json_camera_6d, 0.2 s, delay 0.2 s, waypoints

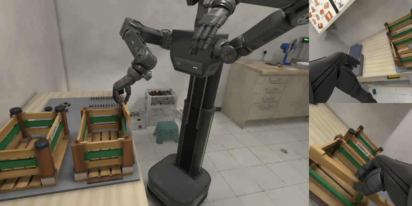R -135 -2 738, -7 90 44, -96 6 -28, 4, tips 12 28 104, 20 45 105, 6 46 105, -9 35 47, -18 35 43. L 141 -157 526, -6 90 42, 71 -26 66, 81, tips 13 10 103, 18 -89 104, 3 -90 105, -11 -90 102, -24 -88 86. Base. Camera 570, 7 -90 -42
{"right": {"position": [-0.135, -0.002, 0.738], "rotation": [0.282, 0.438, -0.853, -0.957, 0.064, -0.284], "gripper": 0.004, "thumb": [0.012, 0.028, 0.104], "index": [0.020, 0.045, 0.105], "middle": [0.006, 0.046, 0.105], "ring": [-0.009, 0.035, 0.047], "little": [-0.018, 0.035, 0.043]}, "left": {"position": [0.141, -0.157, 0.526], "rotation": [-0.706, -0.342, 0.621, 0.705, -0.259, 0.660], "gripper": 0.081, "thumb": [0.013, 0.010, 0.103], "index": [0.018, -0.089, 0.104], "middle": [0.003, -0.090, 0.105], "ring": [-0.011, -0.090, 0.102], "little": [-0.024, -0.088, 0.086]}, "base": [0.000, 0.000, 0.000]}

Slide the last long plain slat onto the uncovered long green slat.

{"right": {"position": [-0.127, 0.035, 0.731], "rotation": [0.232, 0.436, -0.870, -0.970, 0.038, -0.240], "gripper": 0.000, "thumb": [0.014, 0.042, 0.100], "index": [0.018, 0.038, 0.103], "middle": [0.005, 0.039, 0.102], "ring": [-0.008, 0.035, 0.048], "little": [-0.018, 0.035, 0.043]}, "left": {"position": [0.140, -0.157, 0.526], "rotation": [-0.705, -0.342, 0.621, 0.706, -0.258, 0.660], "gripper": 0.081, "thumb": [0.013, 0.010, 0.103], "index": [0.018, -0.089, 0.104], "middle": [0.003, -0.090, 0.105], "ring": [-0.011, -0.090, 0.102], "little": [-0.024, -0.088, 0.086]}, "base": [0.000, 0.000, 0.000]}
